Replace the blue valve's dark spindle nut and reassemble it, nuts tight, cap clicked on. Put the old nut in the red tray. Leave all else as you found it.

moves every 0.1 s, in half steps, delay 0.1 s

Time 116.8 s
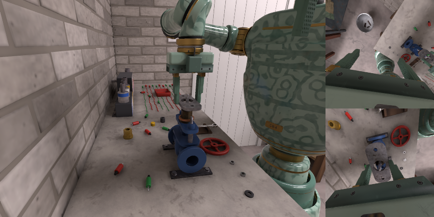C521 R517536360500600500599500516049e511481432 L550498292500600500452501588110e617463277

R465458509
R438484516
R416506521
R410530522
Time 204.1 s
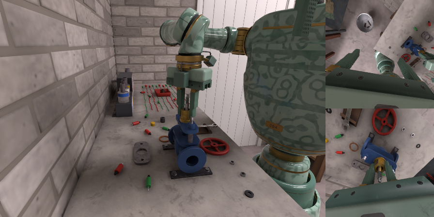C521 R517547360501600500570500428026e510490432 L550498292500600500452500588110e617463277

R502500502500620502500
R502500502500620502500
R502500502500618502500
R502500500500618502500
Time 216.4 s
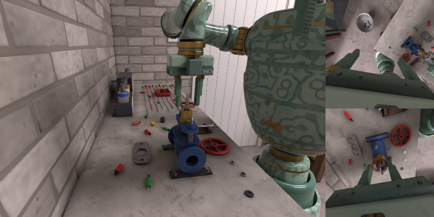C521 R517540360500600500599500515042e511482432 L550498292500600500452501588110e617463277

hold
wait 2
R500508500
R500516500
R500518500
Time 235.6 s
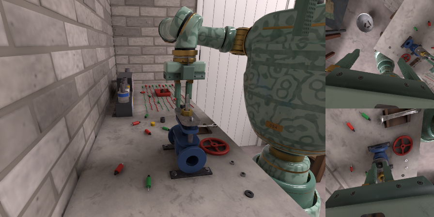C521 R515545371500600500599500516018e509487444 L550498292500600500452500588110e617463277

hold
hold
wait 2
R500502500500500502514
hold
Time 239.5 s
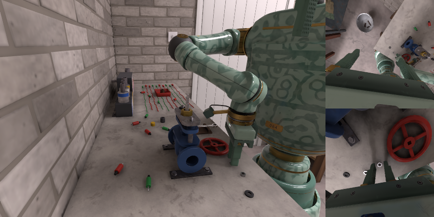C521 R553582354500600501514499599023e517503412 L550498292500600500452500588110e617463277

hold
hold
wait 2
R500498502498500500477
hold
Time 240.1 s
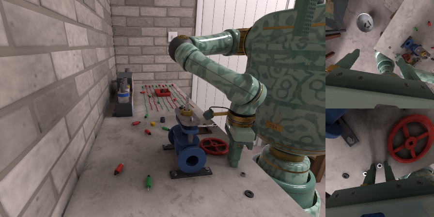C521 R553583354500600500514500599023e517503412 L550498292500600500452500588110e617463277

hold
R502500500
R502494500
R502482500
R500462502500496500500
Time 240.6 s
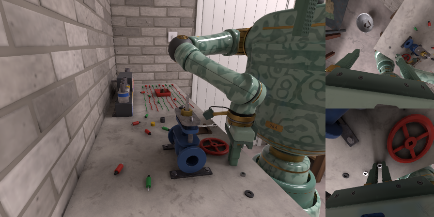C521 R553582354500600500514500599011e517502412 L550498292500600500452500588110e617463277

R498438502502488500500
R496416503502478500500
R493400505500466500500e495434519
R483392511500454500500e496430527
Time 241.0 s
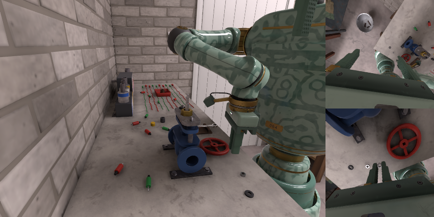C521 R552570354500600500505500600011e516494414 L550498292500600500452500588110e617463277

R476392514502448500500
R464398518502446500500
R451406524502446500500
R436418532502446500500
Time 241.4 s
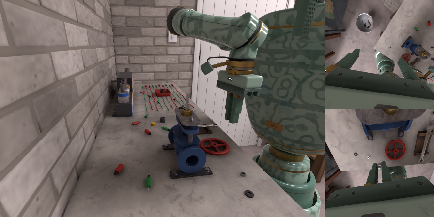C521 R545545358500600499463500593011e515475424 L550498292500600500452500588110e617463277

R421436538502446500500
R411456542500448500500
R407476542500452500500
R419496539502462500500
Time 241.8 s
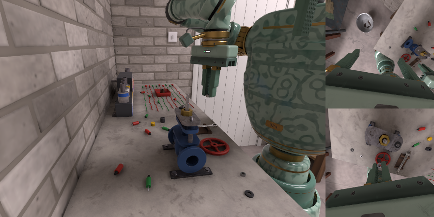C521 R527532366501600499430501572011e514469439 L550498292500600500452500588110e617463277

R436514530500474502500
R460524518500486502500
R483526509
R498520502
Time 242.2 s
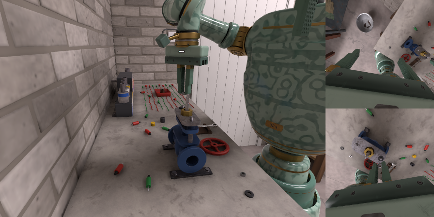C521 R516535371501600500419501559011e513470443 L550498292500600500452500588110e617463277

hold
R502502500
hold
hold
hold
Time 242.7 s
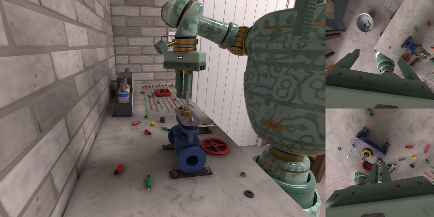C521 R515538372500600500419500559011e512472443 L550498292500600500452501588110e617462277

R502512500
R502528500
R500532500
R500526500
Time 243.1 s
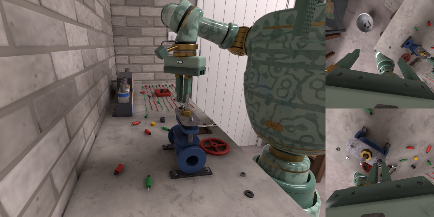C521 R515543371500600500419500559011e511474443 L550498292500600500452501588110e617462277

R502514500
R500506500
hold
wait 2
R500506500500548500500
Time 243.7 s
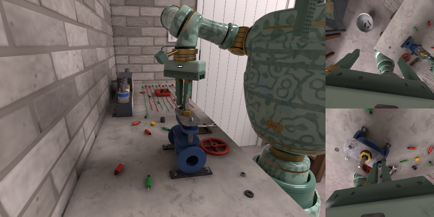C521 R515544371500600500419500559011e511475442 L550498292500600500452501588110e617463277

R500506500500598500500
R500506500500618500500
R500506500500620500500
R500506500500620500500
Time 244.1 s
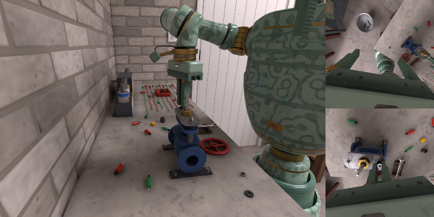C521 R515544371500600500464500593011e511476442 L550498292500600500452501588110e617463277

R500506500500620500500
R500504500498620500500
R500504500498620500500
R500504500500620500500
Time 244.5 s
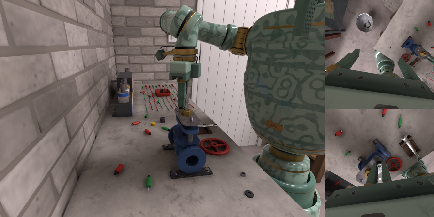C521 R515544372500600500551500586011e510479443 L550498292500600500452501588110e617463277

R502504500500620500500e494528503
R502504500498620500500
R502504500498620500500
R502504500500620500500
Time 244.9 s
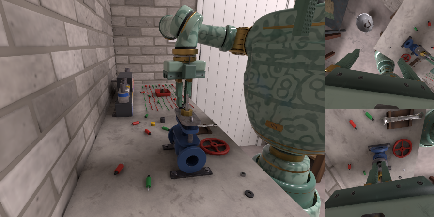C521 R515544372500600500600500503011e509485444 L550498292500600500452501588110e617463277

R502504500500620500500
R502504500498620500500
R500502500498620500500
R500502500500620500500
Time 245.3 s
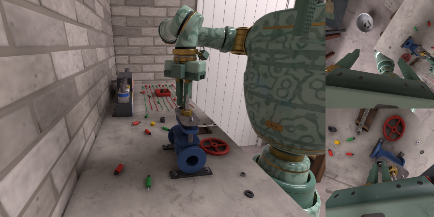C521 R515544372500600500573500432011e509488444 L550497292500600500452501588110e617463277

R500502500500620500500
R500502500500620500500
R500502500500620500500
R500502500498620500500
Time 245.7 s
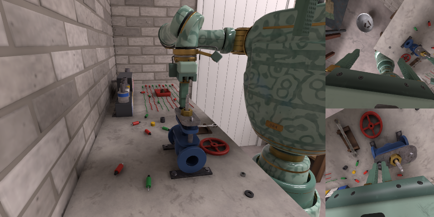C521 R515544372500600500482500402011e508494443 L550498292500600500452500588110e617463277

R500502500498620500500
R500502500498620500500e501536496
R500502500498620500500
R500502500498620500500
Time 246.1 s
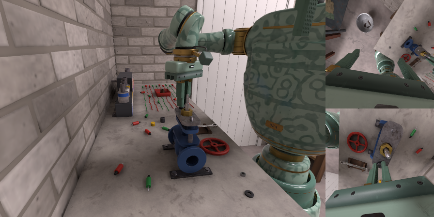C521 R515544371500600500412500453011e508501442 L550498292500600500452500588110e617462277

R500502500498620500500
R500502500498620500500
R500502500498614500500e505542491
R500502500498572498500
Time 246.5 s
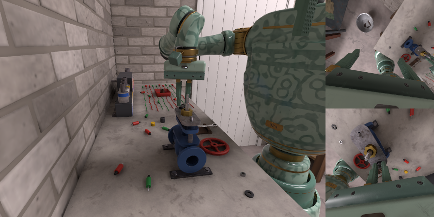C521 R515544372500600500404500528011e509505441 L550498292500600500452500588110e617462277

R500502500498526498500
hold
hold
hold
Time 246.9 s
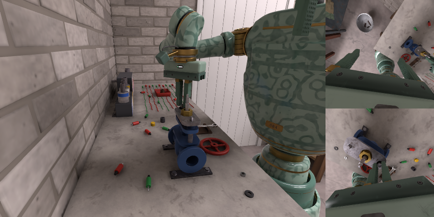C521 R515544372500600500418500557011e509509440 L550497292500600500452501588110e617463277

R500502500500500500512
hold
hold
hold
R500498502500474500500
